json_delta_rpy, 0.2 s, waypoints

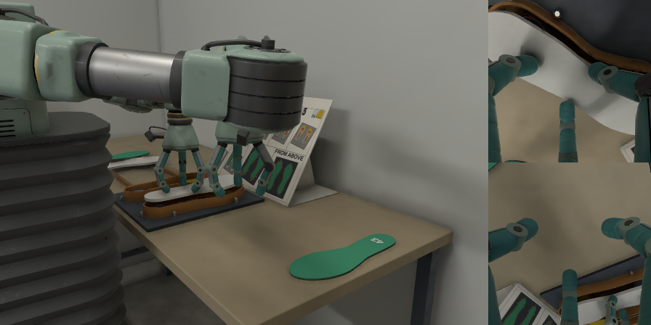R 420 -220 929, -1 0 -100, -56 83 0, 70, tips 0 -43 146, 37 22 146, -37 21 147. L 397 18 872, -2 -3 -100, 41 91 -3, 55, tips 0 29 146, 37 -21 146, -28 -20 149. Base. Camera 42 -866 1176, 50 83 -26, 86 -52 -1

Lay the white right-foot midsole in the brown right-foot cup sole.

{"right": {"position": {"x": 0.1, "y": 0.1, "z": 0.1}, "thumb": {"thumb_x": 0.0, "thumb_y": -0.1, "thumb_z": 0.0}, "index": {"index_x": 0.1, "index_y": 0.2, "index_z": 0.0}, "middle": {"middle_x": -0.1, "middle_y": 0.1, "middle_z": -0.1}}, "left": {"position": {"x": 1.5, "y": 1.6, "z": -5.7}, "rotation": {"roll": -0.6, "pitch": -0.1, "yaw": -0.5}, "grip": 0.28, "thumb": {"thumb_x": 0.0, "thumb_y": -5.5, "thumb_z": -1.8}, "index": {"index_x": -0.2, "index_y": 0.2, "index_z": 0.0}, "middle": {"middle_x": 5.2, "middle_y": 6.3, "middle_z": -1.9}}}
